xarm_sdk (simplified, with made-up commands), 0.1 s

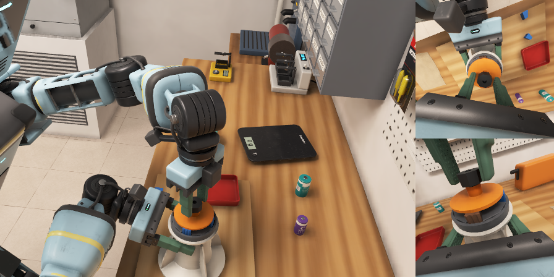R 596 75 101, 96 3 -26, 3 -100 -1, 79. L 596 75 192, 0 0 -100, 39 92 1, 40. Base. Camera 703 -403 729, -15 78 -61, 97 23 5
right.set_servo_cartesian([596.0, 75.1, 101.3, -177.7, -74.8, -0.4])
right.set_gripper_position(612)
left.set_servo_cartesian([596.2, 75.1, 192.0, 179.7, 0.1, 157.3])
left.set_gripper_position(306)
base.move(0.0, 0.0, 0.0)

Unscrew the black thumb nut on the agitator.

right.set_servo_cartesian([595.9, 75.0, 101.1, -178.4, -74.9, 0.3])
right.set_gripper_position(543)
left.set_servo_cartesian([596.2, 74.9, 191.8, 179.7, 0.1, 157.3])
left.set_gripper_position(0)
base.move(-0.1, 0.0, 0.0)
